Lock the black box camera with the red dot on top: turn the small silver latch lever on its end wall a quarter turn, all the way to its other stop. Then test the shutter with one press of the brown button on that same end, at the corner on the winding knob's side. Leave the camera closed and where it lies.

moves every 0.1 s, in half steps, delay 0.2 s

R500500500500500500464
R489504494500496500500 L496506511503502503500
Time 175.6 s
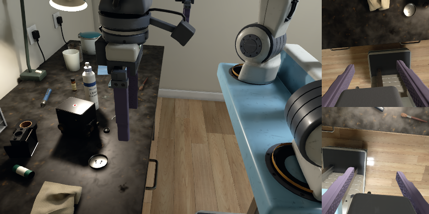C534 R524568457500600500506500600080e570473409 L489568328500600500506500600080e555473317

R471510484498488501500 L493514527508504507500
R443518471496476500500 L485530555513508514500
R415528457493466499500 L479544580518510520500
R398534447491460500500 L473554597521512523500
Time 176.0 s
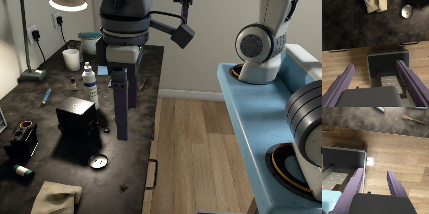C534 R521569456500600500503500600044e569473410 L488569331498600503508498600080e555473317

R386540441492458501500 L470558603522512525500
R383542440493460503500 L470560605520512526500
R382544441493462503500 L470562605518512525500
R382544441494464505500 L472564604515512524500
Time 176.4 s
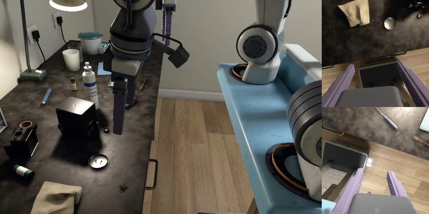C534 R505574448501600496481504598044e560474416 L484578346486598514515488598080e552474319

R382544443493466508500 L471564603513510525500
R382546443493470510500 L471564601511508526500
R382546443495472509500 L472564600509508525500
R381546444496474511500 L472566598505508526500
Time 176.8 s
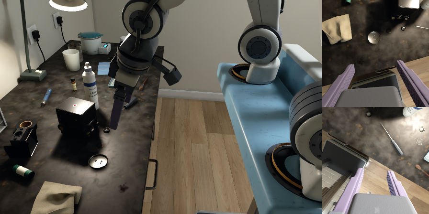C534 R486581439500600492462507592044e545478419 L479588362474594523523483596080e544476325

R383546445496476511500 L472564598503508527500
R386548446495478513500 L473564597501508528500
R385550444496480515500 L473564597500506529500
R385552444495480518500 L472566598497506532500
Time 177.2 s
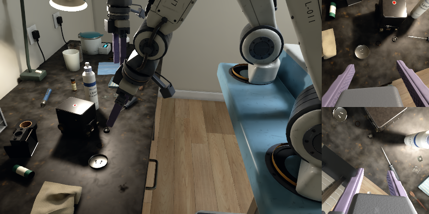C534 R467589430497599490448507585044e531485420 L474599378462589526529484594080e535482336

R384554442495480518500 L471566596496506535500
R391554442495482518500 L473566591496506535500
R399552445496482520500 L474562584498504534500
R416546450497486517500 L479552571498502529500
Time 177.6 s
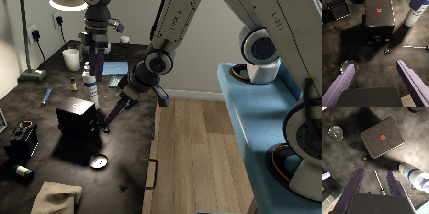C534 R449597420490599486438505579044e518494418 L470610393448581526535492593080e528491351

R439536462498490514500 L484540553498502525500
R462524473498494510500 L491524535
L495514518500502509500
L497504508
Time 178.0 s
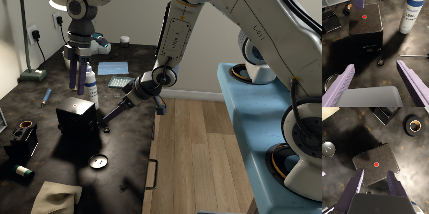C534 R435605413483597483432501573044e508503416 L466618404436572526537499593080e525503365

R497500499 L499502503501500502500
hold
hold
R499506498500498500500 L495508502
R498516496 L486516508
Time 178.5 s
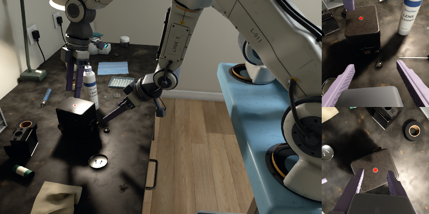C534 R434606411481597483431500573044e507504415 L466619406434571526537500593080e525506368

R498528495500496500500 L475528513500498500500
R497536493500496500500 L467538519
R498538495498496501500 L461542520500496500500
R498536495498496501500 L457542521500496500500
